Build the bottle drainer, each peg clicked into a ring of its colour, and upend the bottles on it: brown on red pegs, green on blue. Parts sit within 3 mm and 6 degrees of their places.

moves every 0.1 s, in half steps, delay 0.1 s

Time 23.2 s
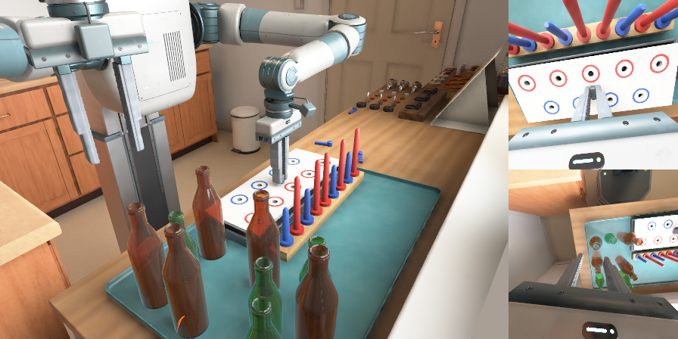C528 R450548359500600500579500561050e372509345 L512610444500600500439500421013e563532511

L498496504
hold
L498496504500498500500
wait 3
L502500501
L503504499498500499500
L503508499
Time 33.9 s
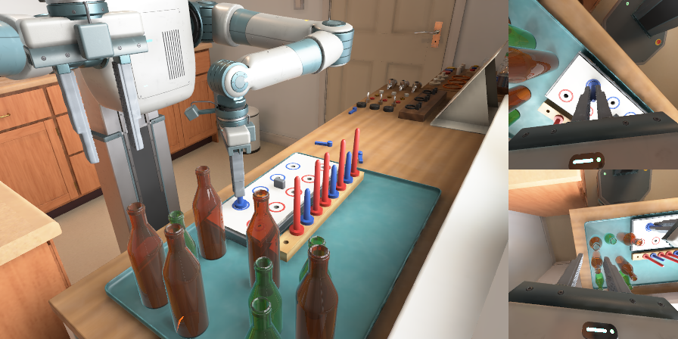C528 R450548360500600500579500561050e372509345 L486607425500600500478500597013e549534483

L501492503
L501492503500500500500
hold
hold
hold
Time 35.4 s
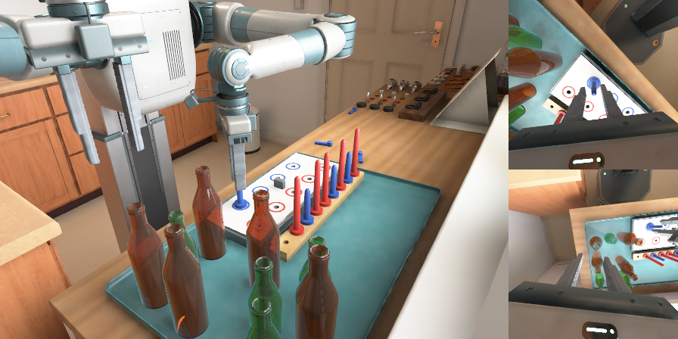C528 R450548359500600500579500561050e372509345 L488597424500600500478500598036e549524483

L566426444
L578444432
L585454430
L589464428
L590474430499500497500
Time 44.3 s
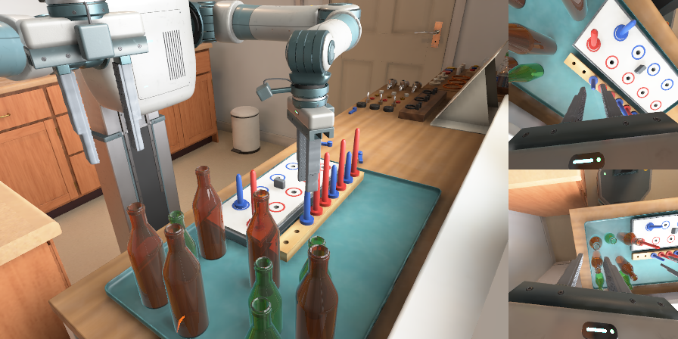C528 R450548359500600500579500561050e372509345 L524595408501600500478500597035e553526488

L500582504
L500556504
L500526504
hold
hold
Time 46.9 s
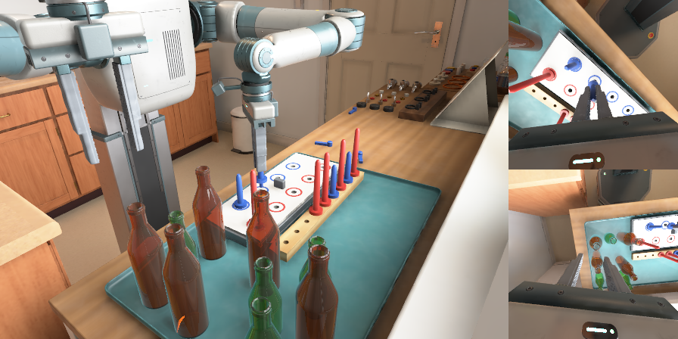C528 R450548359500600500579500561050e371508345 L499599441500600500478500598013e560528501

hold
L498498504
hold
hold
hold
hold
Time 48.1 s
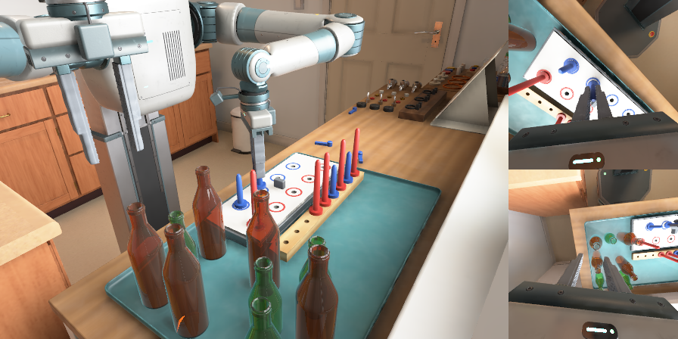C528 R450548359500600500579500561050e372509345 L499606441502600500478500597013e559532500

L499530502
L499526502
L499526502
L499524502500500500500
L499510502
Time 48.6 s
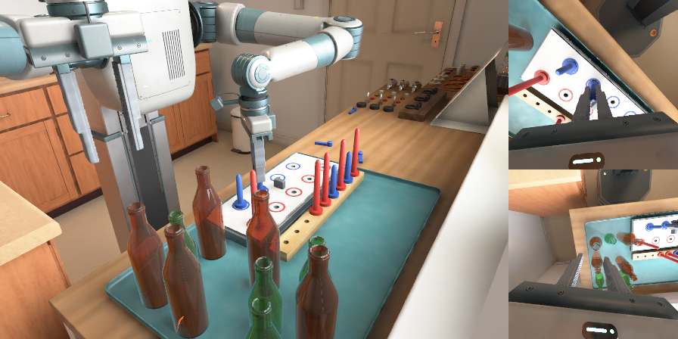C528 R450548360500600500579500561050e372509345 L499607441502600500478501598013e559533500

L499496502
L499492502
hold
hold
hold
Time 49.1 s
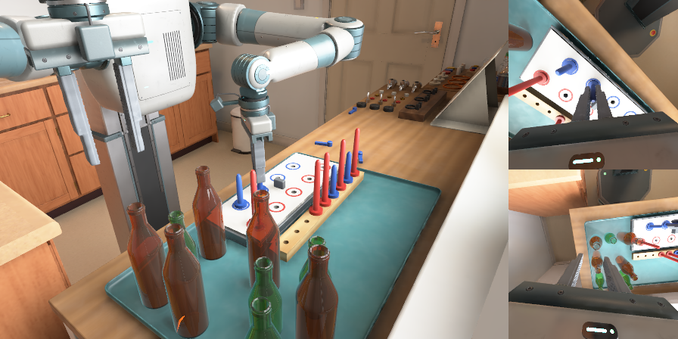C528 R450549359499600500579500561050e372509345 L499608441502600500478500598013e559533500

hold
L498492504500500500513
hold
L498494504
hold
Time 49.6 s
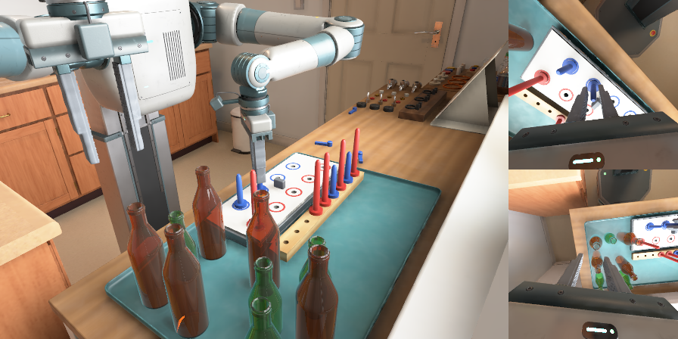C528 R450548359500600500579500561050e372509345 L499606441502600500478500598026e559532499

L499496502499500502510
L499472502
L502444501
L512414492
L528402482
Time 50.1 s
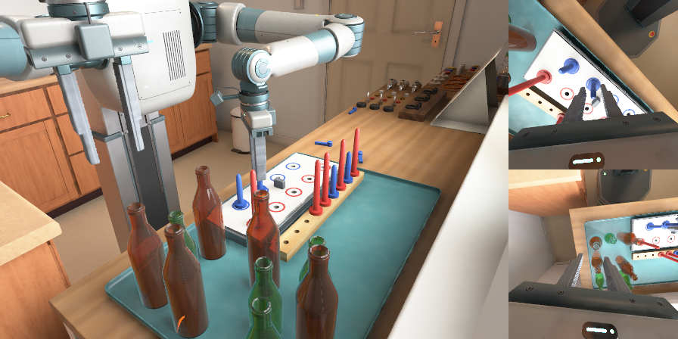C528 R450548359500600500579500561050e372509345 L499601441501600500478500598036e559528500

L549408463
L568426449
L582442438499500502500
L589454432
L592464429499500502500e495478491
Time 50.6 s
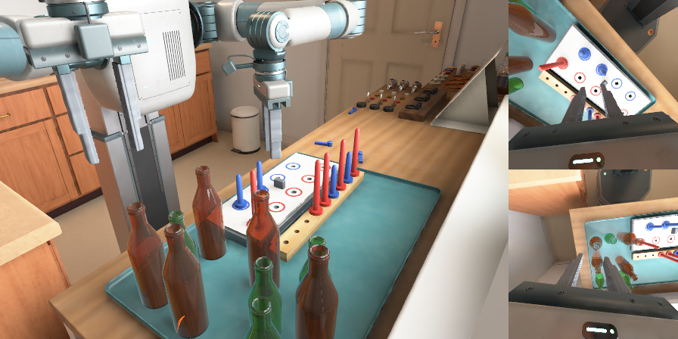C528 R450548359500600500579500561050e372509345 L511584431501600500478500598036e560518501

L591476431
L581486440
L567494453
L543498471
L523500486
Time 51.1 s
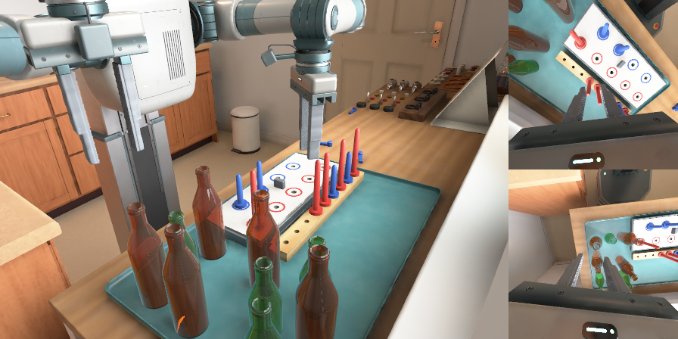C528 R450548359500600500579500561050e371509345 L529580418499600501478499598036e558516497

hold
hold
hold
hold
hold
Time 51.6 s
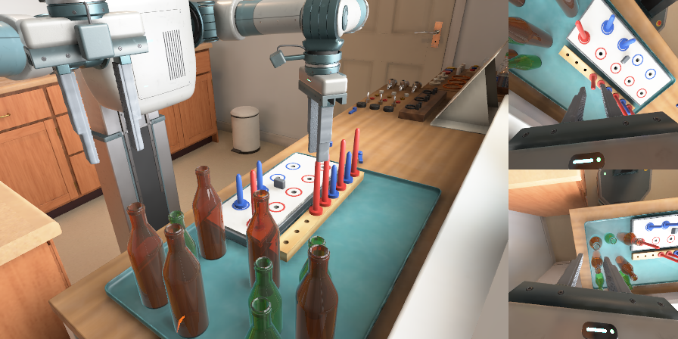C528 R450548359500600500579500561050e371508345 L531581416500600500478500598036e558516497

L498516504
L498538504
L498564504
L499576502
L500572500
L499560502
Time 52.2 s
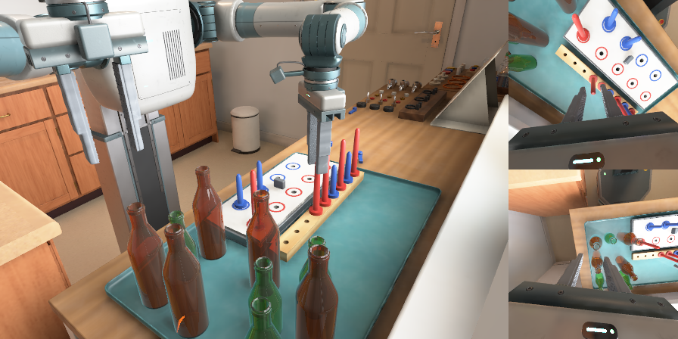C528 R450548359500600500579500561050e372508345 L531591416500600500478500598036e558523497

L499536502
hold
hold
hold
L501498503500500500464
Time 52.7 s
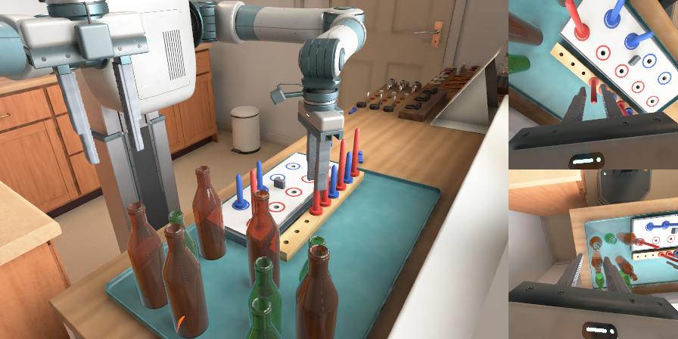C528 R450548359500600500579500561050e371508345 L531598416500600500478500598036e558526497

hold
hold
L498498504
hold
hold
hold
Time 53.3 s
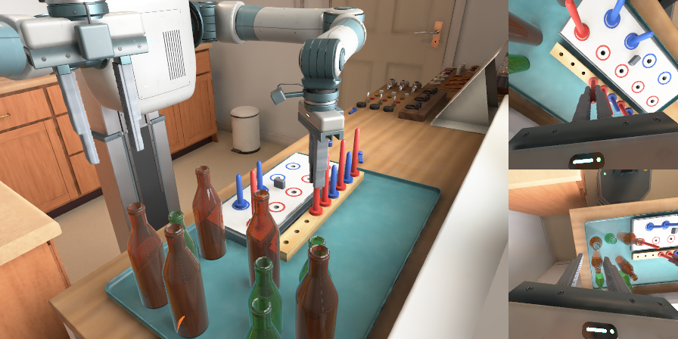C528 R450548359500600500579500561050e371508345 L531598416500600500478500598011e558526497

L499466502
L494438504
L465434511
L429458521
L405480528
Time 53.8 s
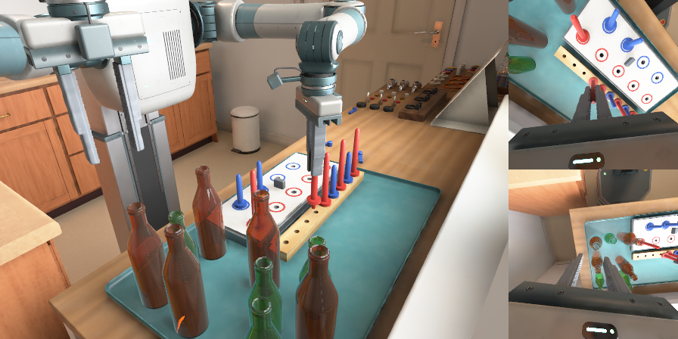C528 R450548359500600500579500561050e371508345 L526589417500600500478500598011e558521497

L400488528
L413496525
L435504519
L459506513
L479504508
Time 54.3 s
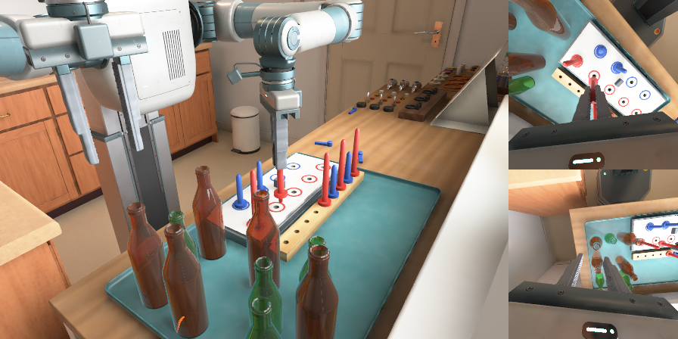C528 R450548359500600500579500561050e372508345 L509589422500600500478500598011e556521493

hold
hold
hold
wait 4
L499514502
L499528502
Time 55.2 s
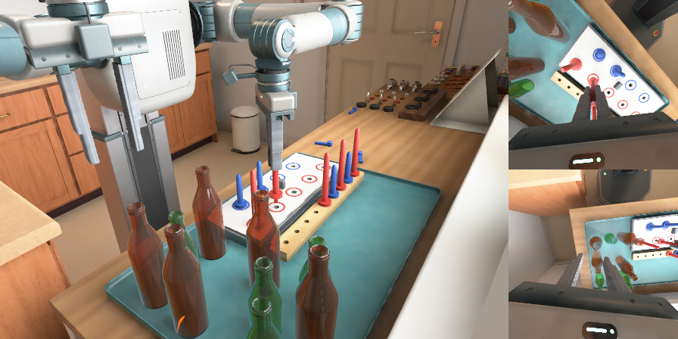C528 R450548359500600500579500561050e372508345 L508589422500600500478500598011e555522492

L499540502
L499540502
L498538504
L499538502
L499532502
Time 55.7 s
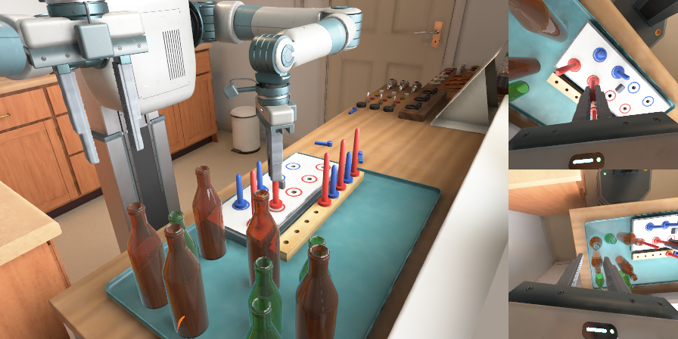C528 R450548359500600500579500561050e372508345 L508596422500600500478500598011e555526492

L501532503
L501526503
L501524503
L501512503
L501498503
L499494502
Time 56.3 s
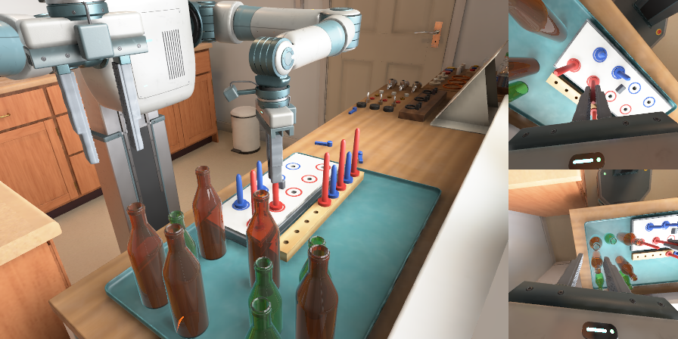C528 R450549359500600500579500561050e372509345 L508597422500600500478500598011e555527492

hold
hold
hold
hold
L499494502498500499514
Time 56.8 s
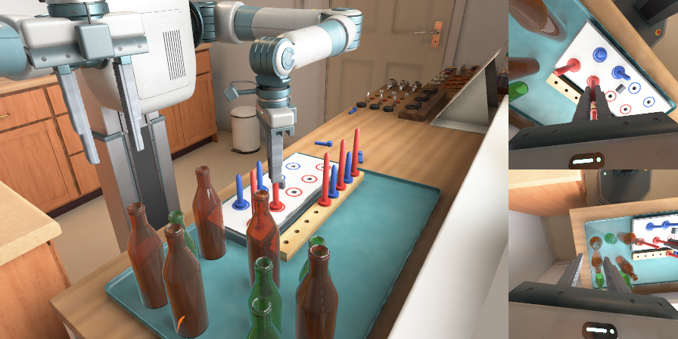C528 R450548359500600500579500561050e372509345 L508597422500600500478500598011e555526492

hold
hold
hold
L505498504500500500510
L522488505
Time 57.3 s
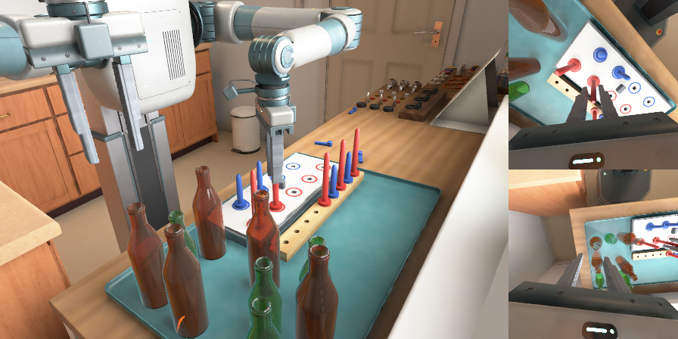C528 R450548359500600500579500561050e372508345 L508596422500600500478500598035e555526492

L544474509
L572458510
L590450513
L603444515
L603444515
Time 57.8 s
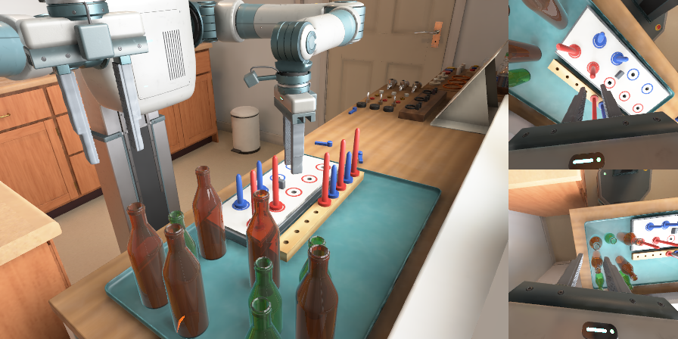C528 R450548359500600500579500561050e372508345 L523588423500600500478500598035e560521500

L589450511
L569460511
L544474509500500500500
L522486505
L507494503
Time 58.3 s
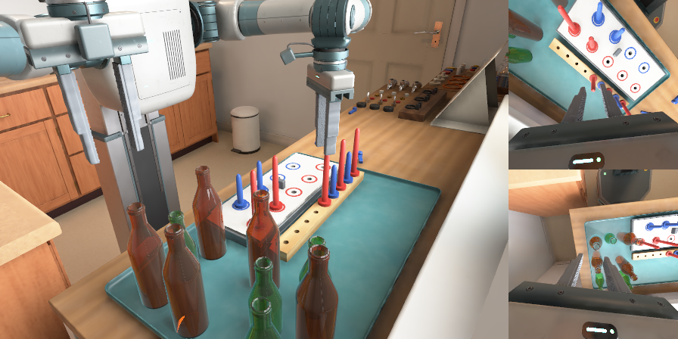C528 R450548359500600500579500561050e371509345 L537581425500600500478500598035e562517506

hold
hold
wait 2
L499518502
L499538502e500518500
Re504498500 L498564504
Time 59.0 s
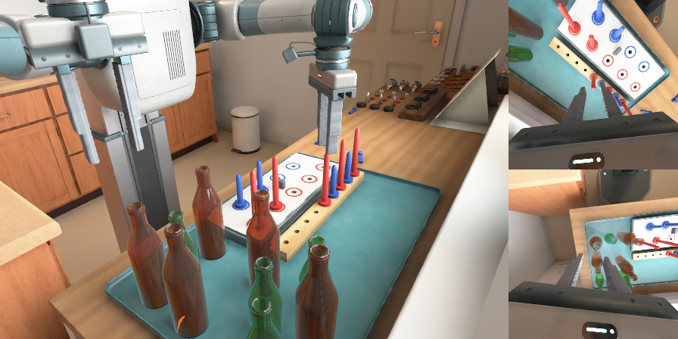C528 R450548359500600500579500561050e372509345 L537582425500600500478500598035e562518506

L500576504
L499572502
L498562504
L499536502
hold
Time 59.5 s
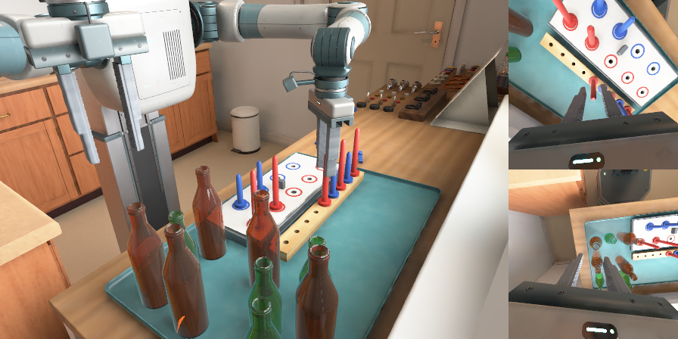C528 R450548359500600500579500561050e371508345 L537596425500600500478500598035e562525506

hold
hold
L499498502500500500464
hold
hold
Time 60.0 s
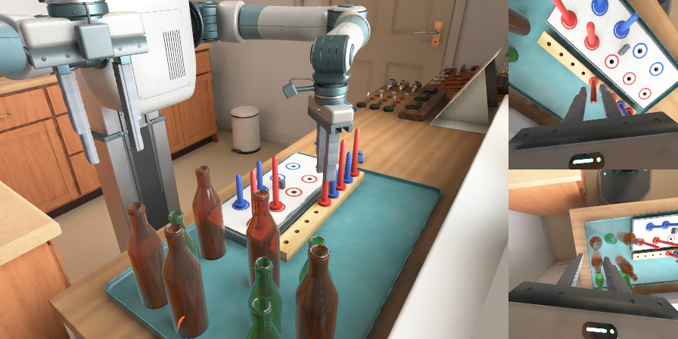C528 R450548359500600500579500561050e371508345 L537598425500600500478500598012e562525506

hold
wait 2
L500466504
L495440507
L472436523
L446460544
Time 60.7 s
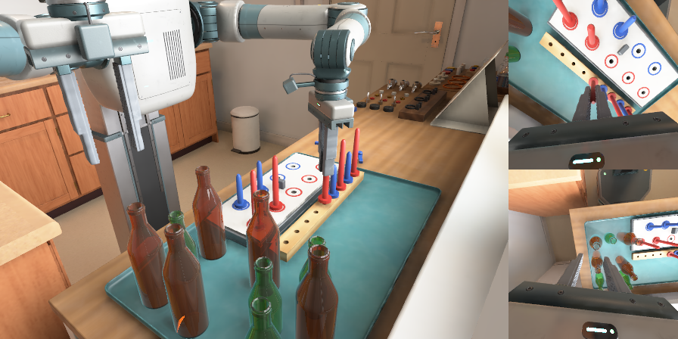C528 R450548359500600500579500561050e371508345 L537592425500600500478500598011e562521507

L429480558
L425488561
L435496552
L451502542
L471506527
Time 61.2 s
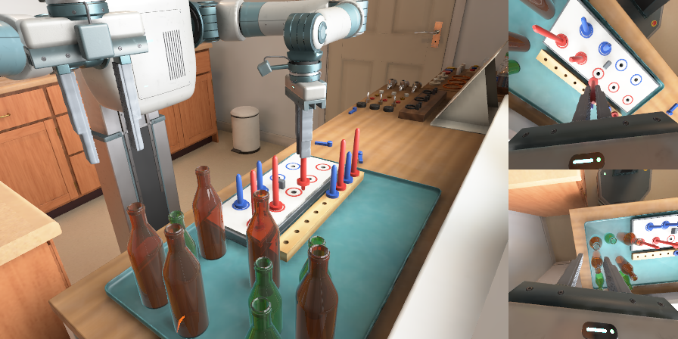C528 R450548359500600500579500561050e371508345 L523588435500600500478501598011e564520510

L485504515
hold
hold
hold
hold
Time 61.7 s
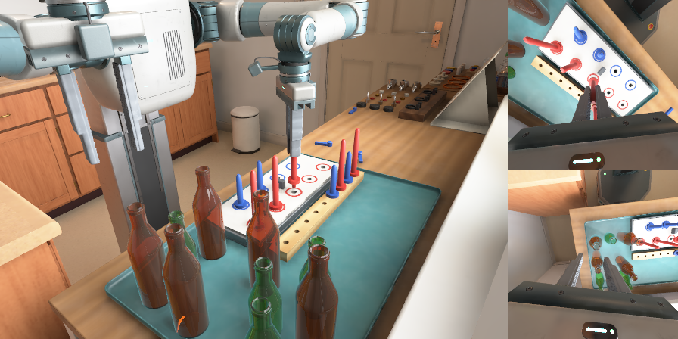C528 R450548359500600500579500561050e371508345 L520589438500600500478500598011e564521511

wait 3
L499512502
L499528502
L499540502
L499542502
L499538502
L499538502
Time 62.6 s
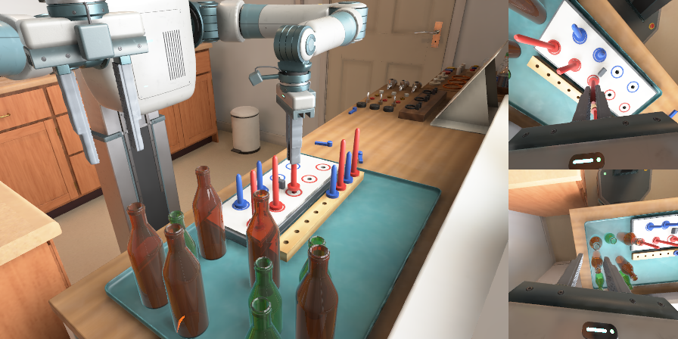C528 R450548359500600500579500561050e371508345 L520595438500600500478499598011e564525510

L499532502498500499500
L501530503
L501526503
L501524503
L501512503
